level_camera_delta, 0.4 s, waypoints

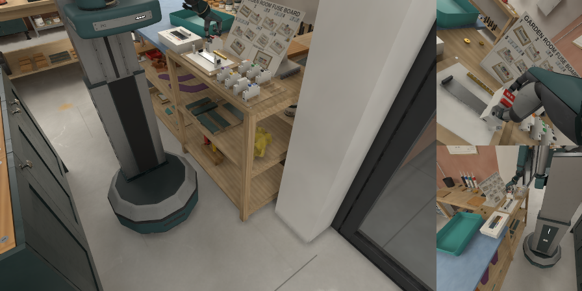R -34 482 1288, 0 100 0, 82 0 57, 27, tips 14 16 124, 15 70 125, 7 46 63. Base. Camera 1486, -2 68 73, 100 3 0

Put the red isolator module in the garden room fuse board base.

R504555497500502500485t502516497i502484496m500500500 B500500500
